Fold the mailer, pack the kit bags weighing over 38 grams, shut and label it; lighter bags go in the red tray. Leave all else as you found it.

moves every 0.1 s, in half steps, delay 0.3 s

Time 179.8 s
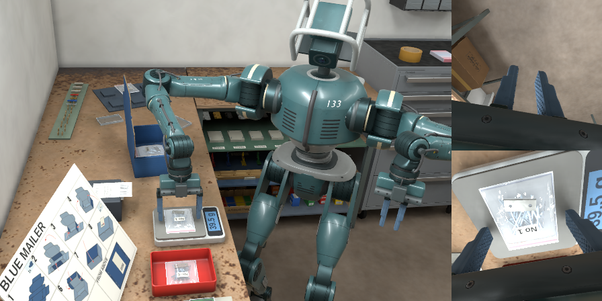C530 R478718529503599483598500518098e453648607 L614688492492598481592500461024e689648526

hold
hold
hold
hold
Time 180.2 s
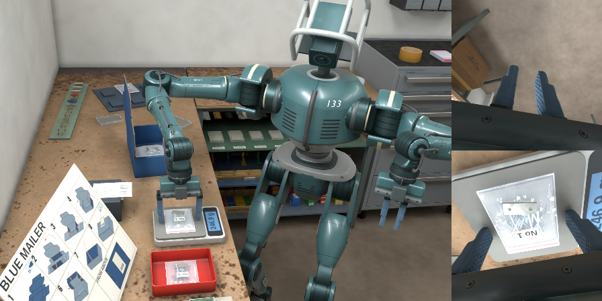C530 R478719529504599483598500518094e453649607 L614688492492598481592500461024e689648526

hold
R500502500500500502496
hold
hold
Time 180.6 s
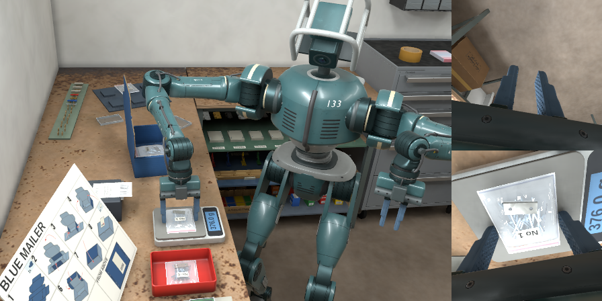C530 R478719529504599483598499518081e452649607 L614688493492598481592500461024e689648526

hold
hold
hold
R498480500e500486504
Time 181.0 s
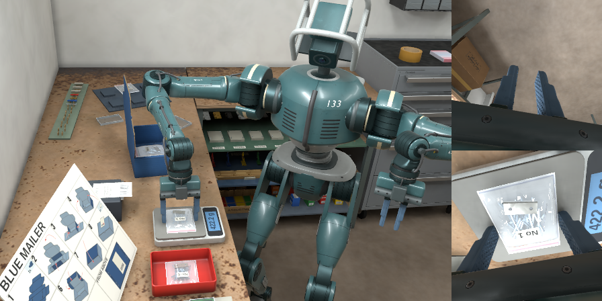C530 R478719529503599483598500518081e453649607 L614688492492598481592500461024e689648526

R498440500e502470506
R504412498500502500500
R512410495500506500500
R523426487500510500500
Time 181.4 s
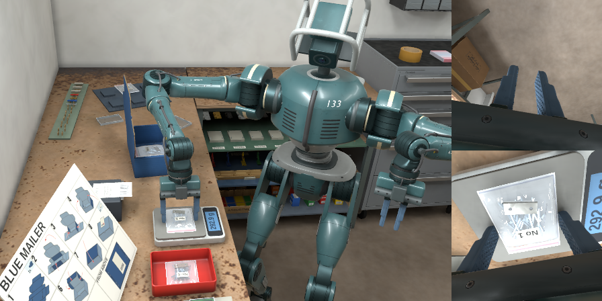C530 R478718529503599483598500518081e453648607 L614688492492598481592500461024e689648526

R543446480500518500500
R561468471500526500500
R578486464500532500500
R586496460500536500500e537472424
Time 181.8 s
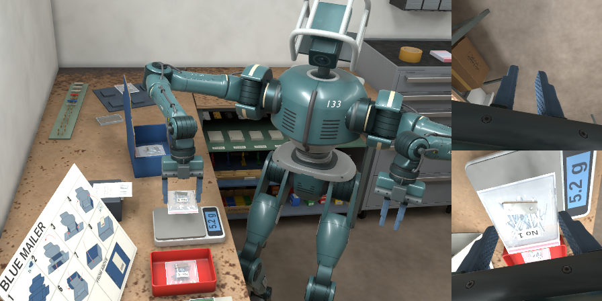C530 R481700528502599483599500514081e454641607 L614688493492598481592500461024e689648526

R590500460500536500500e543470424
R590498460498538498500
R590498462498538498500
R588500462498538500500
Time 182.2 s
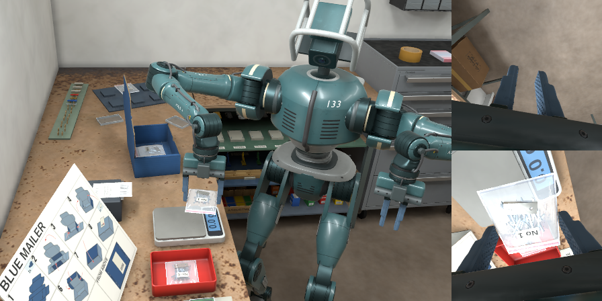C530 R496696521498599484600501492081e459636594 L614688492492598481592500461024e689648526

R590500462500538500500e569486427
R571500469500528500500e558484447
R533500486500514500500e527494477
Re504502496
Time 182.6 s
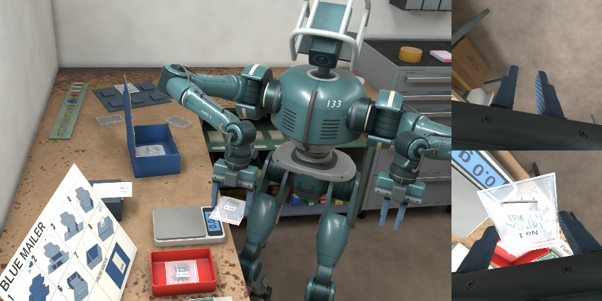C530 R516696512493599484593501464081e471632577 L614688492492598481592500461024e689648526

hold
hold
hold
hold
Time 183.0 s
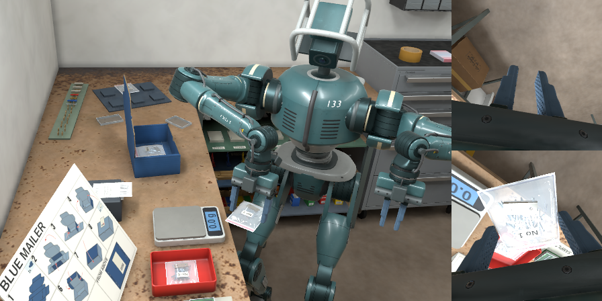C530 R525696508491599486588501452081e479631570 L614688492492598481592500461024e689648526

B499498495
B497493486
B494488475
B491483464
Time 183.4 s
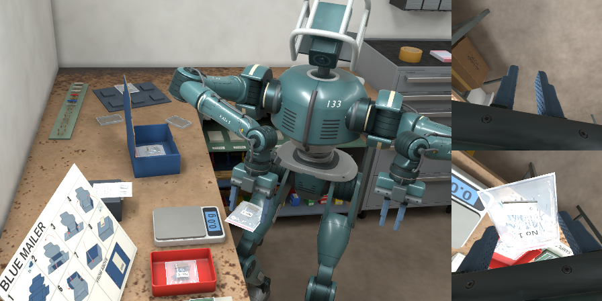C530 R525696508491599486588501452081e479631570 L614688492492598481592500461024e689648526

B489478455
B487474447
B485471440
B483468434
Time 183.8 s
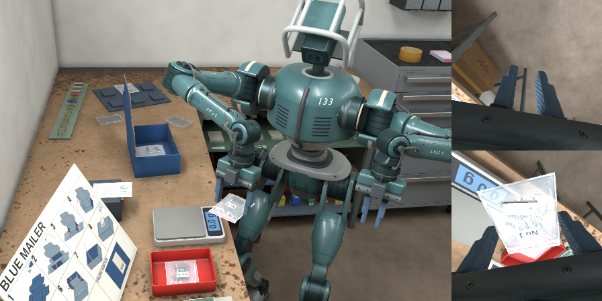C530 R512696519490599486583501445081e472631581 L600688495490598482589500454024e679648523

B481466429
B480465426
R500498500 B480464424
B481464425
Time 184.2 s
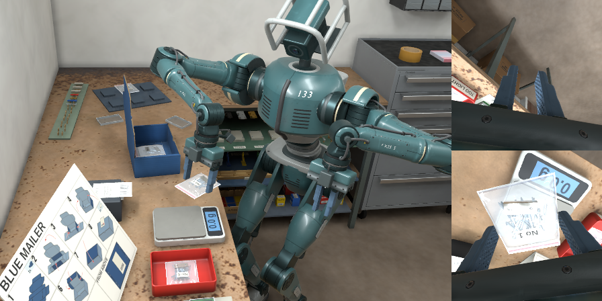C530 R486696546488599488572501430081e460631612 L568688506487598484579500438024e653648519

B481466427
B482467430
B483469434
B485471440
